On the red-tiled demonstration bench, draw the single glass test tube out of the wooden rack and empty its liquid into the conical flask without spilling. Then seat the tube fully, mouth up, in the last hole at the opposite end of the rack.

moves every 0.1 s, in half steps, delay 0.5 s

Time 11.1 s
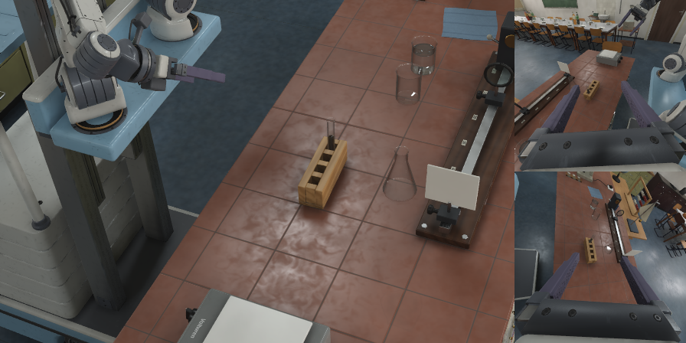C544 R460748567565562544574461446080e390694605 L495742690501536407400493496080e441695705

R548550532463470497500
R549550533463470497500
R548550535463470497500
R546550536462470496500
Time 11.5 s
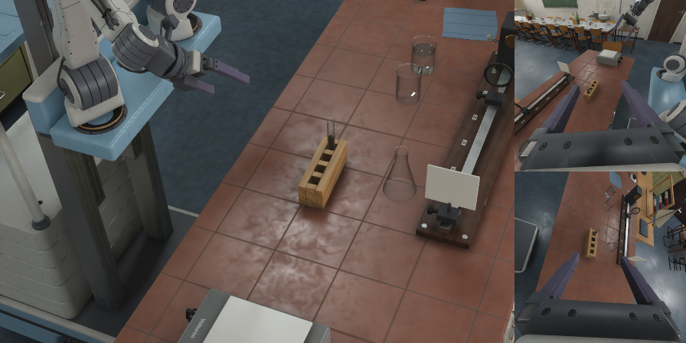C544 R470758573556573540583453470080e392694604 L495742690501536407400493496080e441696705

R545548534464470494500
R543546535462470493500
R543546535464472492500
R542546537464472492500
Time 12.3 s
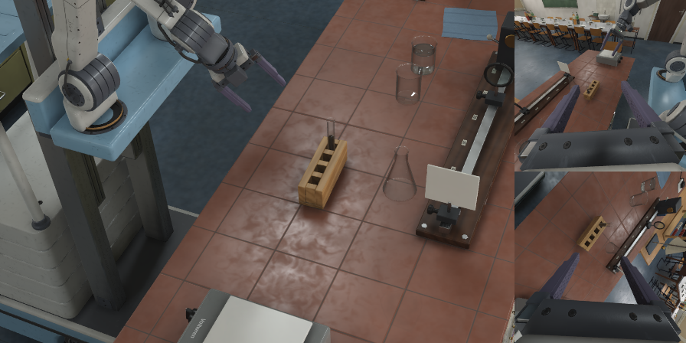C544 R486775584548585523582448524080e397694604 L495742690501536407400493496080e441695705

R537544537463470487500
R537544537465470486500
R536544536467472485500
R536544536467472485500
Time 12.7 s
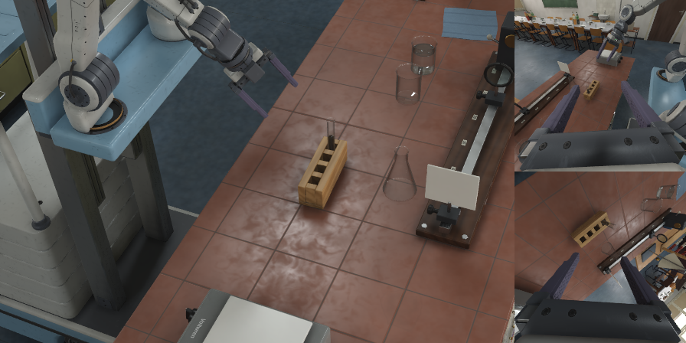C544 R493784591549586513572451549080e400695605 L495742690501536407400493496080e441696705

R534542537465472483500
R533542535465472483500
R533542535467472482500
R533542535466472480500
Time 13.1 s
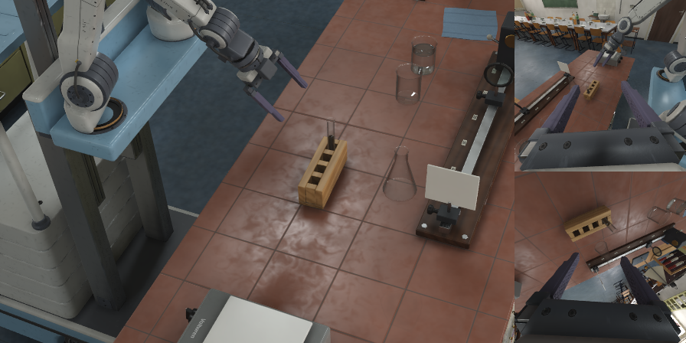C544 R500791597554584503558459571080e406696606 L495742690501536407400493496080e441696705

R534542537467472479500
R534542537467472479500
R535542531469474478500
R533542528469474478500
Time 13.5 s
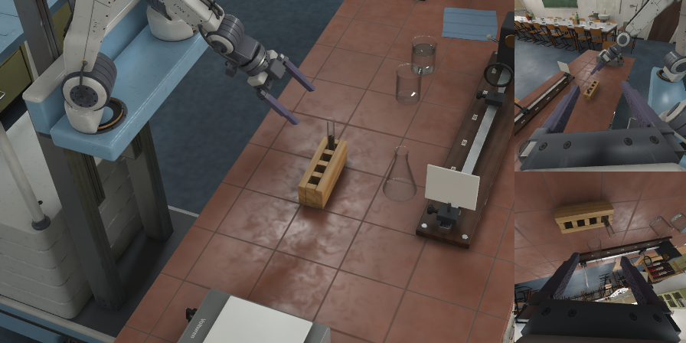C544 R506799603562578496541471586080e413698608 L495742690501536407400493496080e441696705

R528538522473478480500
R522528516480484483500
R514518509487490489500
R506510505
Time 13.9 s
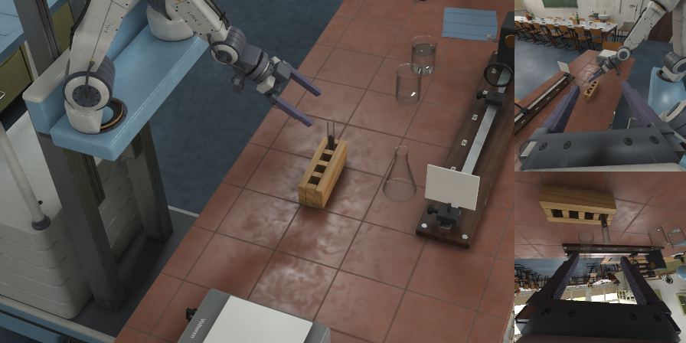C544 R512807609572569493523485596080e423702611 L495742690501536407400493496080e441695705

hold
hold
hold
R506516498
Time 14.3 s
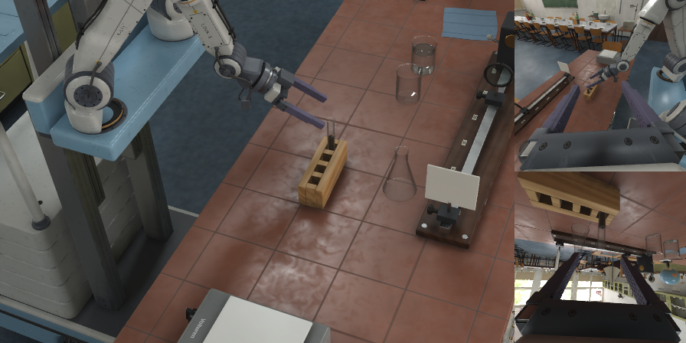C544 R517813613580559492510499599080e434708614 L495742690501536407400493496080e441696705

R513534498500500500497
R520556497
R525566497500500500478
R526568496
R529562496500500500489
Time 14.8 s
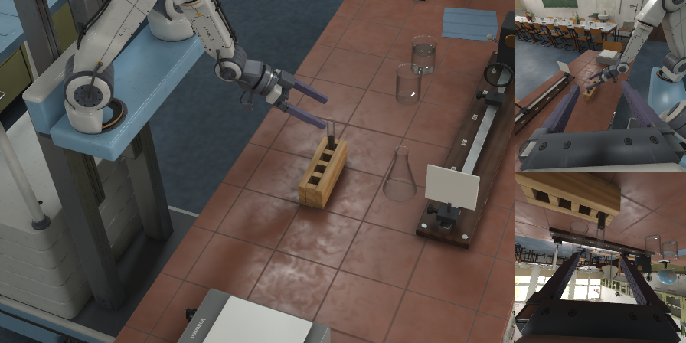C544 R517814613581558493509500600080e436710615 L495742690501536407400493496080e441696705

R525552497
R522544499
hold
R507512500
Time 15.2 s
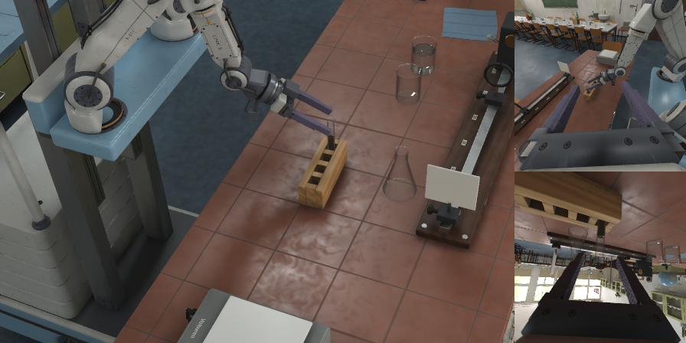C544 R520822613581558493509500600055e444716615 L495742690501536407400493496080e441696705

hold
R500502500500500500470
R500500500
hold
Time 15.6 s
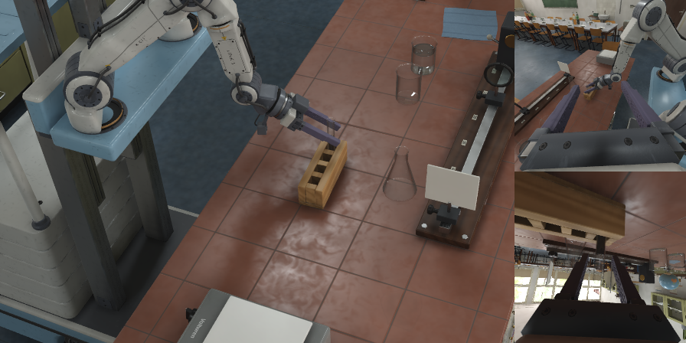C544 R525832612581558493509500600044e452724615 L495742690501536407400493496080e441695705

R500500500500500500493
hold
hold
R500500500500500500504
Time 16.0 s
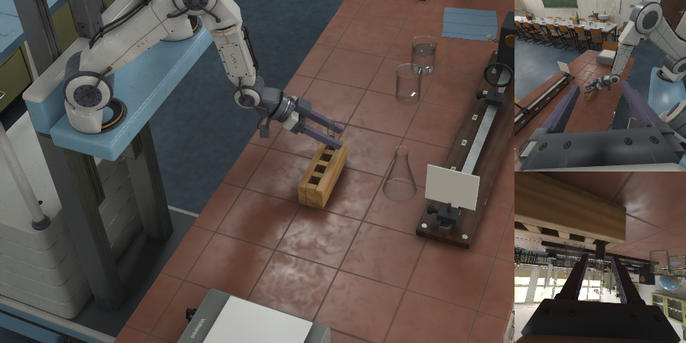C544 R526833612581558493509500600036e453726615 L495742690501536407400493496080e441696705

hold
hold
hold
hold
